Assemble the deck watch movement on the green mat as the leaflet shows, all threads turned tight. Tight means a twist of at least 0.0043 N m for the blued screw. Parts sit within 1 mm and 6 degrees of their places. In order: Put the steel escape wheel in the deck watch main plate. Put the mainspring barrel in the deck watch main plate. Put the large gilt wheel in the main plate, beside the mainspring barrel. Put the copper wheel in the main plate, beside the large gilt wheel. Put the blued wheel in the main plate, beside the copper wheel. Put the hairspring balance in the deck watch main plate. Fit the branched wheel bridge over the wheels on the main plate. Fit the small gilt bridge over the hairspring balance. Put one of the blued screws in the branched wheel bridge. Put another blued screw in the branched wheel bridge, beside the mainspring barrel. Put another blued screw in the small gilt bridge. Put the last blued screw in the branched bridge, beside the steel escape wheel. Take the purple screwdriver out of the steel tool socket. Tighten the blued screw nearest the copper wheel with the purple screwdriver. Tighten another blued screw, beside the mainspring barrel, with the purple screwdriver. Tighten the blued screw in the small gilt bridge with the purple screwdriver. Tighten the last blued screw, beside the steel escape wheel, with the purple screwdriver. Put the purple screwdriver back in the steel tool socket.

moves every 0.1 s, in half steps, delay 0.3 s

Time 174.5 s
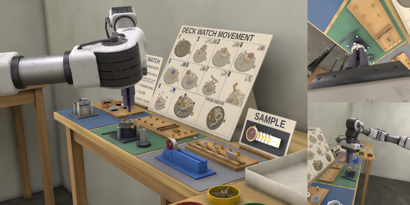C515 R478590594501600502597499475008e480543503

R500506500500626500500
R502506499500624500500
R502506499501624502500e499494496
R502506499501626502500
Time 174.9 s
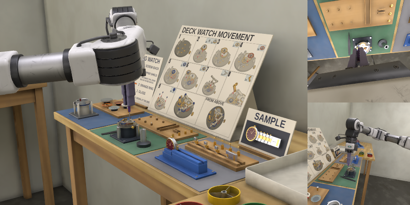C515 R478590594501600501541501409008e480541503

R500504497500624500500
R500504497500616500500e499488498
R500500500500576500500
R500496500
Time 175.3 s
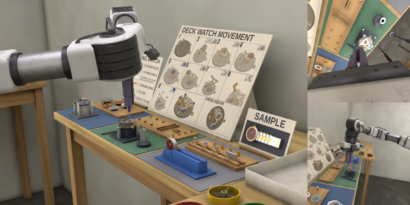C515 R479590594501600502454502411008e480539502

hold
hold
hold
R500500500498452501500
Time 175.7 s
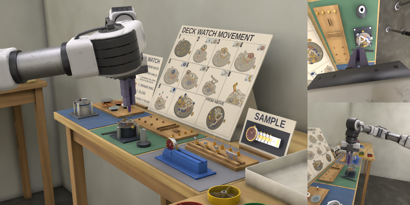C515 R479589594502600501421502439008e480538502

R500502500498404501500
R500502500499384498500
R500500500499384498500e503520503
R500500500499382498500
